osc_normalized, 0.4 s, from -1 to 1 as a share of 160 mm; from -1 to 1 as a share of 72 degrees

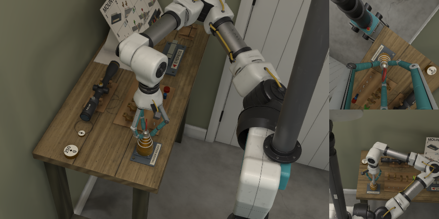R 386 -133 110, 0 0 -100, 99 11 0, 26, tips 0 -20 199, 17 10 200, -17 9 200. Camera 179 623 1092, 13 -66 -74, -96 -28 8

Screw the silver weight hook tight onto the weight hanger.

[0.002, -0.003, 0.000, -0.004, -0.003, 0.395, 0.84, 0.000, 0.043, -0.009, -0.038, -0.024, -0.012, 0.037, -0.021, -0.012]
